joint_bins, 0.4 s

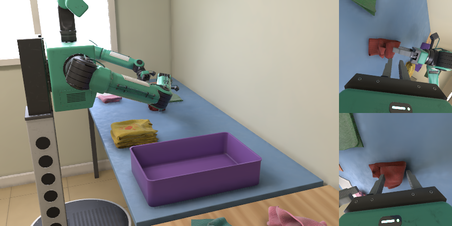R joints 65 -7 -82 66 74 -66 66, 560 257 33, -4 43 -90, 4 -90 -43, 62. L joints 71 76 -92 97 141 -55 1, 537 361 105, 12 -79 -60, 9 -59 80, 20. Torso joints 635. Base. Camera -58 -1732 740, 31 89 -34, 94 -33 -2

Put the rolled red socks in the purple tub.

133 119 122 119 124 116 134 144 128 128 128 128 128 128 128 46 128 128 128 128
